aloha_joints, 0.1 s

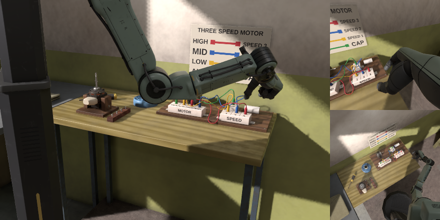R joints 15 18 90 43 -78 -3, 680 35 989, -2 62 -78, 100 6 2, 31, tips 19 22 149, 20 91 150, 8 52 89, -13 49 80. Torso joints 741. Base. Camera -87 -927 1330, 36 87 -33, 93 -37 2
[0.261, 0.322, 1.573, 0.746, -1.360, -0.050, 0.27, 0.019, 0.022, 0.149, 0.020, 0.091, 0.150, 0.008, 0.052, 0.089, -0.013, 0.049, 0.080, 0.741, 0.000, 0.000, 0.000]

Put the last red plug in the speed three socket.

[0.274, 0.323, 1.583, 0.754, -1.385, -0.052, 0.27, 0.019, 0.021, 0.149, 0.019, 0.091, 0.150, 0.008, 0.052, 0.089, -0.013, 0.049, 0.080, 0.741, 0.000, 0.000, 0.000]
